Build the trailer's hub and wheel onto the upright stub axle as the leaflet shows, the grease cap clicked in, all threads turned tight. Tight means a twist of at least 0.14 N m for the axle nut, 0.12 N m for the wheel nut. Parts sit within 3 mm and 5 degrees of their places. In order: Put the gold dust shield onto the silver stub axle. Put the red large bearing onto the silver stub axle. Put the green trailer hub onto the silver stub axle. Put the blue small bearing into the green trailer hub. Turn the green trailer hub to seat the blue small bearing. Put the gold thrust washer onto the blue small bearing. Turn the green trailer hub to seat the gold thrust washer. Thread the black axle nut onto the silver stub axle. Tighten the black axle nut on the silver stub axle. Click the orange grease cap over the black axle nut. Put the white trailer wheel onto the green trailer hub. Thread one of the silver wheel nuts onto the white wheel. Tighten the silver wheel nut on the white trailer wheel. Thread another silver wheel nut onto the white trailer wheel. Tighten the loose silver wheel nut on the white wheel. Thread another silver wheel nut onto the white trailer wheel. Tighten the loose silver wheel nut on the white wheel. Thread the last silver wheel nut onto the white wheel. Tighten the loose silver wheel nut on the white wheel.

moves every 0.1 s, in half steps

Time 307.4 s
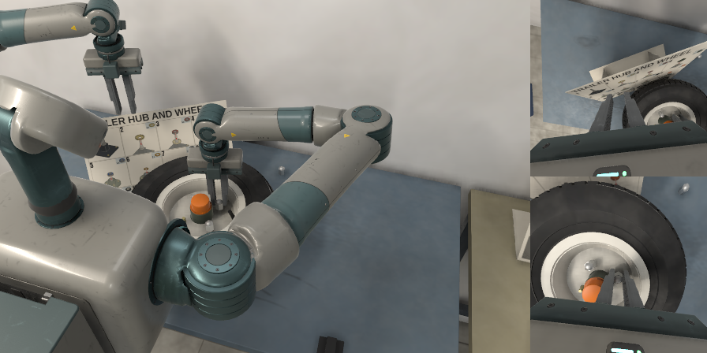C546 R467737452500600500600500497018e548658429 L405696496500600500600500506027e323637476

R500498497500508500500
R503498498500546500500
R506498495500592500500
R508498494500628500500
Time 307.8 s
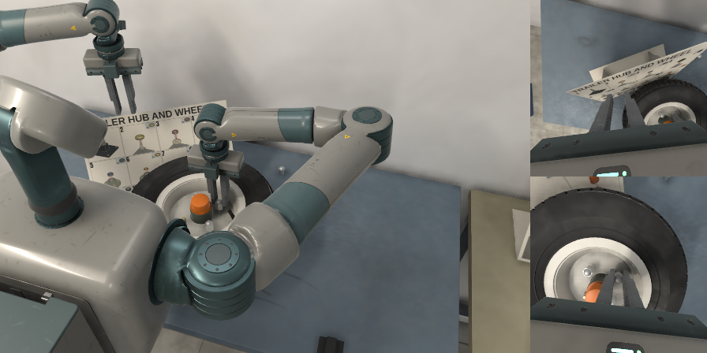C546 R468737452500600500595500468018e548658429 L405696496500600500600500506027e323637476

R508498491500642500500
R507498490500646500500e510510493
R506498488500648500500e510508493
R505498486500648500500e508506494
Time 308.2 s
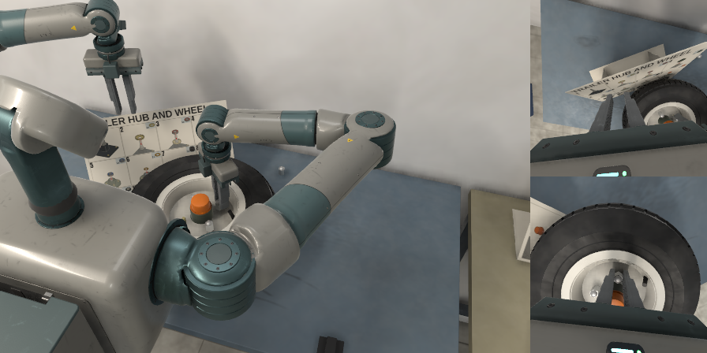C546 R469737451500600500541500409018e550660428 L405696496500600500600500506027e323637476

R502498486500650500500e506508495
R500498487500648500500
R498498487500642500500
R497498490500602500500
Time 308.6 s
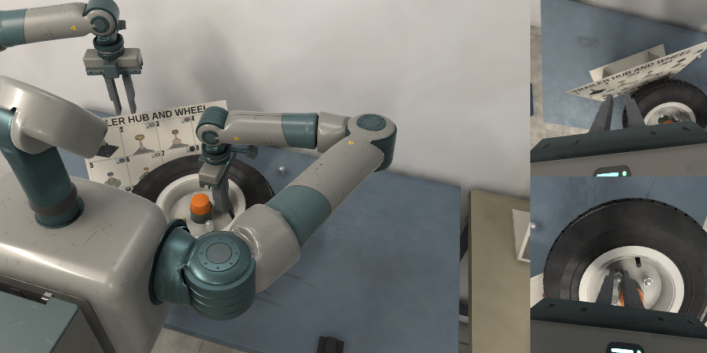C546 R469737449500600500462500408018e550661427 L405696496500600500600500506027e323637476

R498498494500558500510
R499498496500522500507
hold
hold
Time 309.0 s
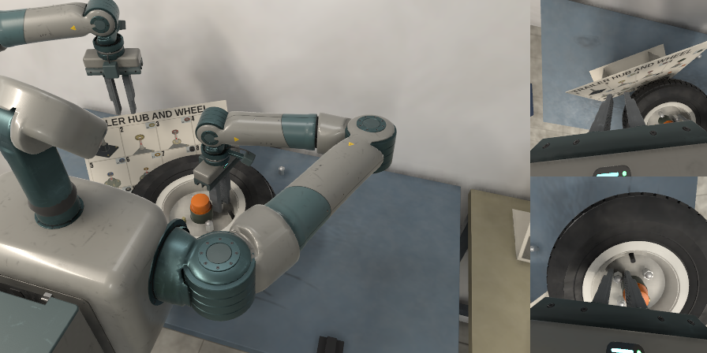C546 R469737449500600500447500415025e550662427 L405696496500600500600500506027e323637476

R502500499500492500500
R501500502500452500500
R502500503500408500500e498492501
R502498506500372500500
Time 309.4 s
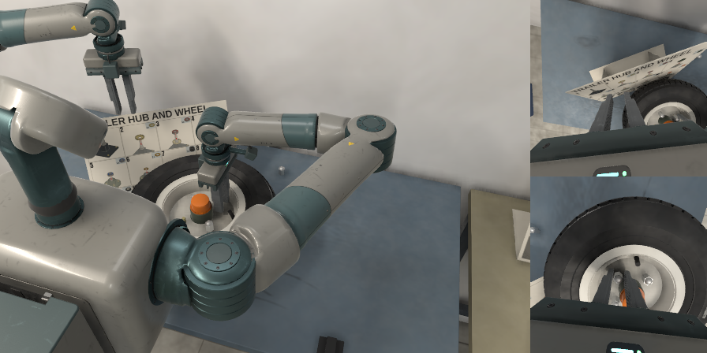C546 R469737449500600500475500403025e550662427 L405696496500600500600500506027e323637476

R500498507500358500500
R499498508500354500500
R497498510500352500500e498488504
R496498508500352500500e495484506
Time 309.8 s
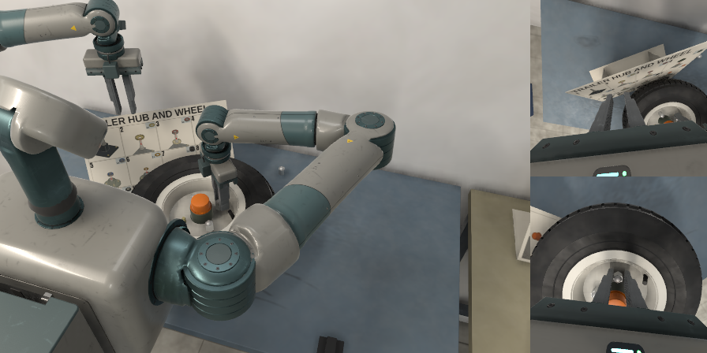C546 R469737451500600500554500416025e550660428 L405697496500600500600500506027e323637476

R492498506500352500500
R492498503500352500500
R491498502500358500500
R493498500500398500500
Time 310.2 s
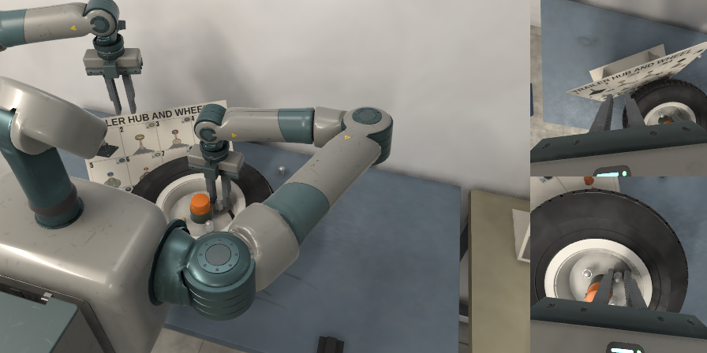C546 R468737452500600500598500481025e549659429 L405696496500600500600500506027e323637476

R496498498500442500475
hold
hold
hold
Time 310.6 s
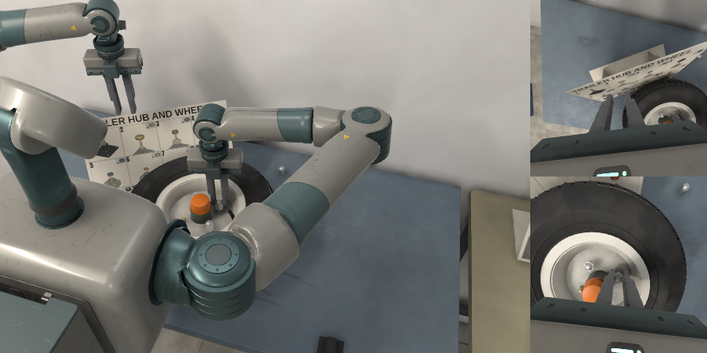C546 R467737452500600500600500497018e548658429 L405696496500600500600500506027e323637476

R500498497500508500500
R503498498500546500500
R506498495500592500500e506504495
R508498494500628500500e508504494
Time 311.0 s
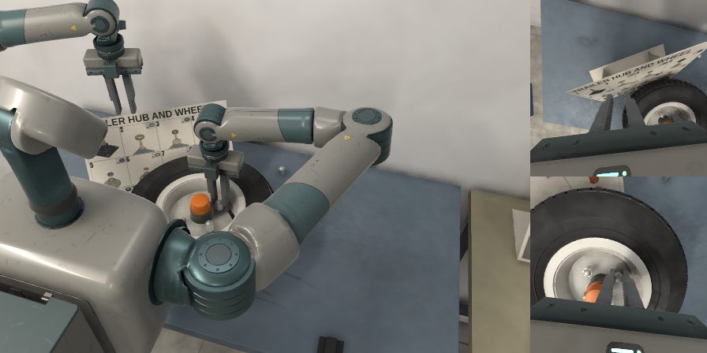C546 R468737452500600500595500468018e548659429 L405696496500600500600500506027e323637476

R508498491500642500500e510504493
R507498490500646500500
R506498488500648500500
R503498488500648500500
